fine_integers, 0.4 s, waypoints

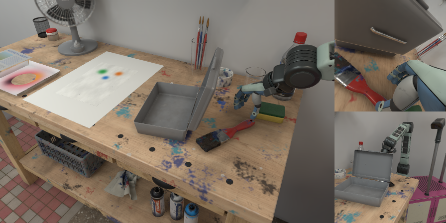R 640 284 75, -4 11 -99, 95 32 0, 47, tips 13 10 105, 18 69 105, 3 69 105, -10 70 102, -23 72 92. Camera 121 672 547, 76 -20 -62, -27 -96 -1
63958,28368,7480,-17719,-24771,-1010,4711,1297,956,10468,1769,6928,10535,334,6926,10483,-1046,7026,10231,-2300,7202,9184

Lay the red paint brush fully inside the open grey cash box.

64286,28268,5635,-17697,-24773,-1018,4758,1308,886,10469,1764,6908,10533,337,6949,10486,-1048,7008,10230,-2300,7207,9182
